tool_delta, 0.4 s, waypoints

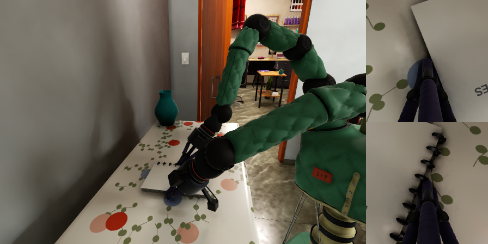R -14 436 698, -62 77 -15, -58 -32 75, 2. L -45 435 525, -54 77 35, 16 -32 93, 2. Camera 451, -1 36 93, 100 2 0

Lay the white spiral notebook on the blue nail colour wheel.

R513504486500500500498 L510510487500500500498
